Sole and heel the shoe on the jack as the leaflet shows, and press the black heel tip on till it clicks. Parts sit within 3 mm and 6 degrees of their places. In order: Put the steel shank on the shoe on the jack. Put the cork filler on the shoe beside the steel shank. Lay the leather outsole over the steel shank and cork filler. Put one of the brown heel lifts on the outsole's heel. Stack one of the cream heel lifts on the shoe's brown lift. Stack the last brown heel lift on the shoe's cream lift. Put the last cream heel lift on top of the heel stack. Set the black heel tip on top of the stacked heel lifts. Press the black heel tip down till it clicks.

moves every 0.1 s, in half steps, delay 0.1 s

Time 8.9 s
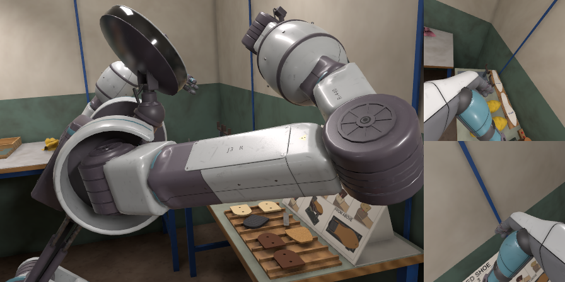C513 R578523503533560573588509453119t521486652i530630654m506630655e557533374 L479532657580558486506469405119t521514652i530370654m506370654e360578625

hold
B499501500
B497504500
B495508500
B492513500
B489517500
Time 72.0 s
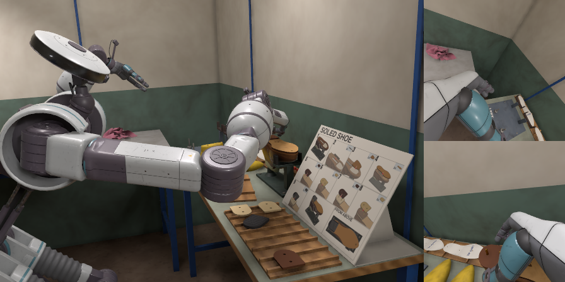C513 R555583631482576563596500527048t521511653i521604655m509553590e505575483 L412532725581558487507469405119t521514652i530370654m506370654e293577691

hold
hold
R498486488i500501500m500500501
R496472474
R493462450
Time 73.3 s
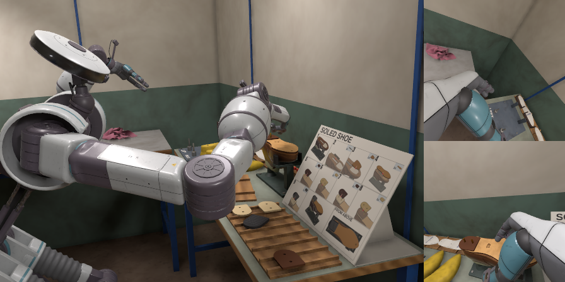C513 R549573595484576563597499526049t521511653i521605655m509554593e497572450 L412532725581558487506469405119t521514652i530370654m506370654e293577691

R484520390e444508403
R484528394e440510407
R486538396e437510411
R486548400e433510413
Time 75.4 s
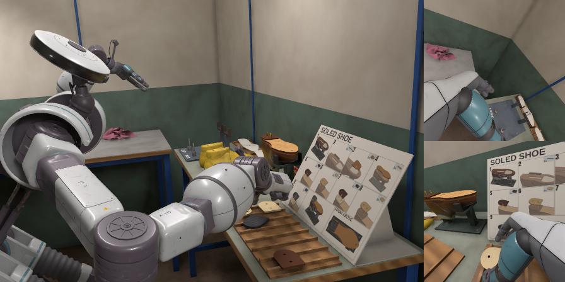C513 R542617542483576563596500526049t521511653i521605655m509554593e460584406 L412532725581558487507469405119t521514652i530370654m506370654e293577691

R502512502
R502512502500498500500
R500514500
R500512498500500500500
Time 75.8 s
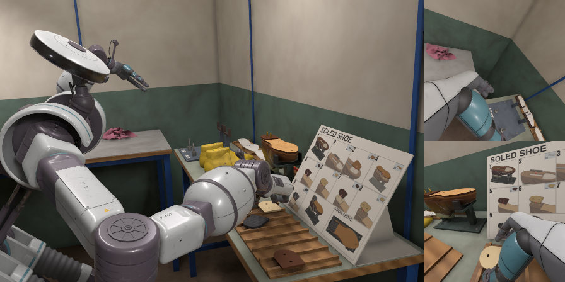C513 R542619543483576562596499527049t521511653i521605655m509554593e460585406 L412532725581558487507469405119t521514652i530370654m506370654e293577691

R500512498
R500512500
R500510500
hold
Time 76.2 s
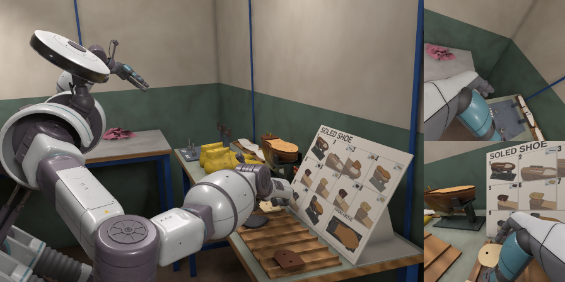C513 R542622542483576562596499527049t521511653i521605655m509554593e460586406 L412532725581558487507469405119t521514652i530370654m506370654e293577691

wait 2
Rt500503500i500497500
Rt500505500i500495500
hold
Rt500504500i500495500
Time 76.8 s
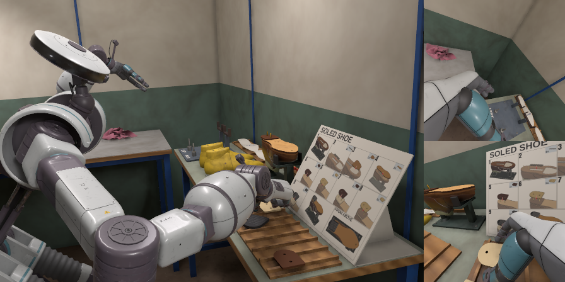C513 R542622542483576562596499527044t521514653i521601655m509554593e460586406 L412532725581558487507469405119t521514652i530370654m506370654e293577691

Rt500504500i500495500
Rt500504500i500495500
Rt500504500i500495500
Rt500504500i500495500
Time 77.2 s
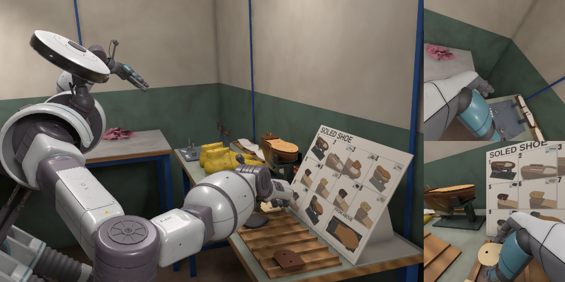C513 R542622542483576562596499527037t521518653i521596655m509554593e460586406 L412532725581558487507469405119t521514652i530370654m506370654e293577691

Rt500502500
Rt501507499i501493499m500500497
Rt501512498i502489498m500499496
hold
Rt501513499i502488499m500500496
Rm500500496
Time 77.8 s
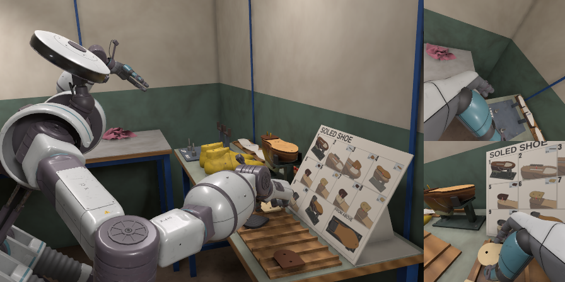C513 R542622542483576562596499527034t521519653i522594654m509554589e460586406 L412532725581558487507469405119t521514652i530370654m506370654e293577691

Rm500500496
Ri501487498m500500496
hold
R500490502m500500496
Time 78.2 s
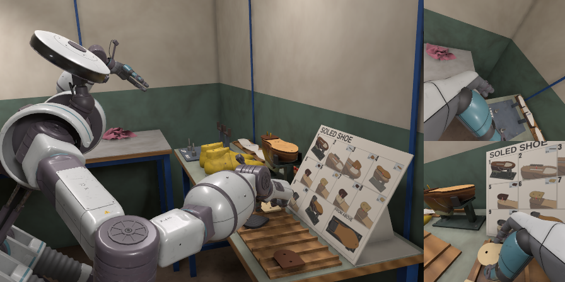C513 R542622542483576562596499527034t521520653i522594655m509554584e460586406 L412532725581558487507469405119t521514652i530370654m506370654e293577691

R500472502
R502448506m500501497e510478500
R502426510
R504410522
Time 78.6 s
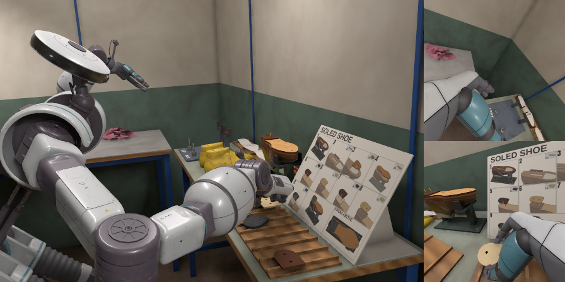C513 R542615543483576563596499527035t521519653i522594655m509554580e462583406 L412532725581558487507469405119t521514652i530370654m506370654e293577691

R507402534m500501499
R507402550
R509406564e557476547
R511416574
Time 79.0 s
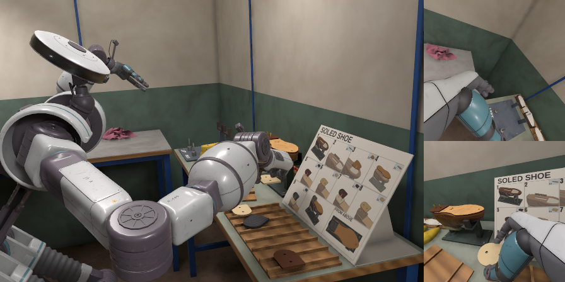C513 R543596551483576563596499527035t521519653i522594655m509556579e471579413 L412532725581558487507469405119t521514652i530370654m506370654e293577691

R513424582
R513434590
R514442598e567482585
R514450602e563482587
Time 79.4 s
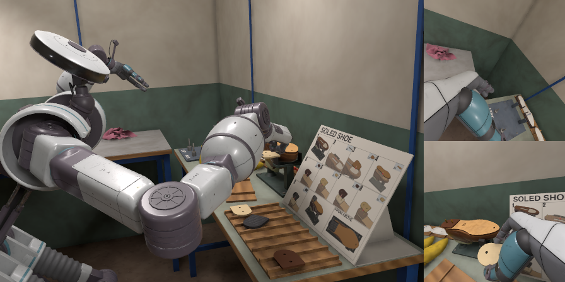C513 R546581568483576562596500527035t522519653i522594655m509556579e484575429 L412532725580558487507469405119t521514652i530370654m506370654e293577691

R514458606e562480595
R514466608e556484597
R516472610e552484601
R516478610e546486599
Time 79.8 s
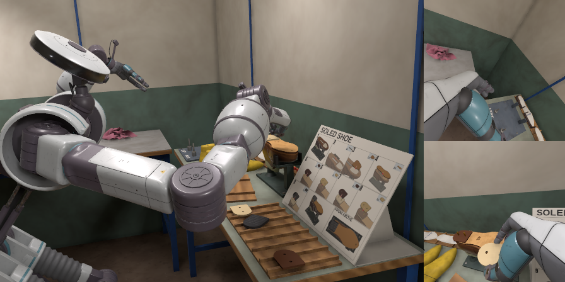C513 R549572590482576562596500528035t522519653i522594655m509556579e496572449 L412532725580558487507469405119t521514652i530370654m506370654e293577691

R516486612e540488601
R516490612e534490601
R516500610e528492600
R514508600e521498592
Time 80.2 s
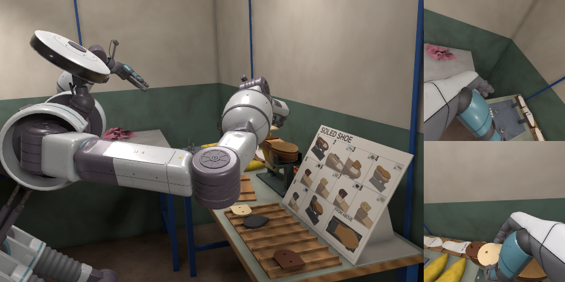C513 R552570610482576562596500528035t522519653i522594655m509556579e502570465 L412532725580558487507469405119t521514652i530370654m506370654e293577691

R513514586e515500580
R509522566e509506560
R507528544
R504524524
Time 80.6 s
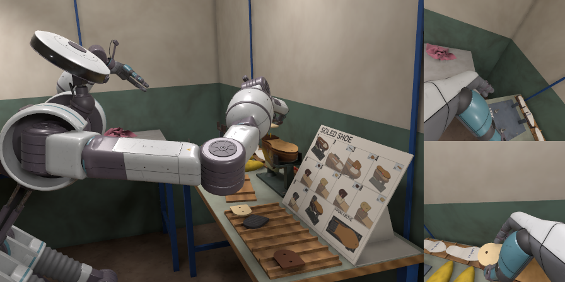C513 R554573629482576562596500528035t522519653i522594655m509556579e506570483 L412532725580558487507469405119t521514652i530370654m506370654e293577692

hold
R502502500
hold
hold
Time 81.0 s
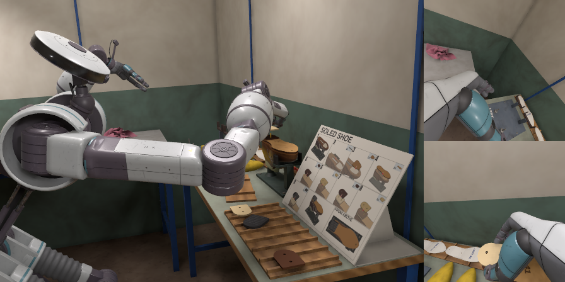C513 R555575631483576562596500527035t522519653i522594655m509556579e506571484 L412532725581558487507469405119t521514652i530370654m506370654e293577691

R500502500
R500506500
R500510500
R500512498
